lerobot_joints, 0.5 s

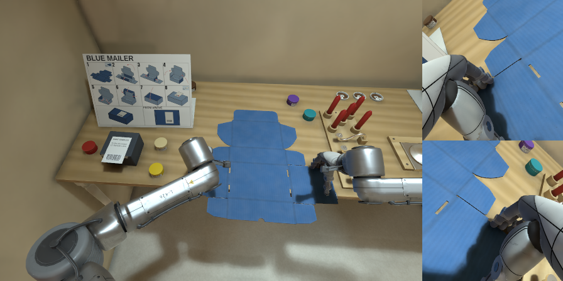R joints 80 46 -93 112 53 -68 93, 631 -83 28, -20 0 -98, 98 0 -20, 103, tips 9 -10 133, 24 105 136, 6 112 135, -11 113 131. L joints 49 68 -59 113 54 -68 59, 631 324 29, -20 0 -98, -98 1 20, 104, tips 9 10 133, 25 -113 135, 7 -113 135, -11 -113 131. Torso joints 596. Base. Camera 253 273 743, 59 5 -81, 7 -100 -1
{"right_j1.pos": 79.6, "right_j2.pos": 46.1, "right_j3.pos": -92.9, "right_j4.pos": 111.8, "right_j5.pos": 53.1, "right_j6.pos": -68.4, "right_j7.pos": 93.4, "right_grip.pos": 99, "right_thumb_x.pos": 8.7, "right_thumb_y.pos": -10.1, "right_thumb_z.pos": 133.0, "right_index_x.pos": 24.4, "right_index_y.pos": 105.3, "right_index_z.pos": 136.4, "right_middle_x.pos": 6.3, "right_middle_y.pos": 112.1, "right_middle_z.pos": 135.4, "right_ring_x.pos": -11.4, "right_ring_y.pos": 113.2, "right_ring_z.pos": 131.3, "left_j1.pos": 48.6, "left_j2.pos": 68.1, "left_j3.pos": -59.3, "left_j4.pos": 113.2, "left_j5.pos": 53.7, "left_j6.pos": -68.0, "left_j7.pos": 59.3, "left_grip.pos": 100, "left_thumb_x.pos": 8.7, "left_thumb_y.pos": 10.1, "left_thumb_z.pos": 133.0, "left_index_x.pos": 24.8, "left_index_y.pos": -112.6, "left_index_z.pos": 134.8, "left_middle_x.pos": 6.5, "left_middle_y.pos": -112.6, "left_middle_z.pos": 135.3, "left_ring_x.pos": -11.4, "left_ring_y.pos": -113.2, "left_ring_z.pos": 131.3, "t1.pos": 596.3, "forward.pos": 0.0, "left.pos": 0.0, "turn_left.pos": 0.0}

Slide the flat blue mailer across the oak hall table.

{"right_j1.pos": 82.4, "right_j2.pos": 45.8, "right_j3.pos": -90.2, "right_j4.pos": 115.2, "right_j5.pos": 54.4, "right_j6.pos": -70.4, "right_j7.pos": 93.4, "right_grip.pos": 100, "right_thumb_x.pos": 8.8, "right_thumb_y.pos": -9.9, "right_thumb_z.pos": 133.1, "right_index_x.pos": 24.3, "right_index_y.pos": 109.9, "right_index_z.pos": 135.3, "right_middle_x.pos": 6.4, "right_middle_y.pos": 112.4, "right_middle_z.pos": 135.8, "right_ring_x.pos": -11.4, "right_ring_y.pos": 113.0, "right_ring_z.pos": 131.4, "left_j1.pos": 50.7, "left_j2.pos": 69.1, "left_j3.pos": -54.4, "left_j4.pos": 109.4, "left_j5.pos": 63.4, "left_j6.pos": -66.2, "left_j7.pos": 57.7, "left_grip.pos": 85, "left_thumb_x.pos": 11.3, "left_thumb_y.pos": -3.8, "left_thumb_z.pos": 133.9, "left_index_x.pos": 24.7, "left_index_y.pos": -100.6, "left_index_z.pos": 135.0, "left_middle_x.pos": 6.7, "left_middle_y.pos": -112.8, "left_middle_z.pos": 135.0, "left_ring_x.pos": -11.4, "left_ring_y.pos": -100.6, "left_ring_z.pos": 131.3, "t1.pos": 596.0, "forward.pos": 0.0, "left.pos": 0.0, "turn_left.pos": 0.0}
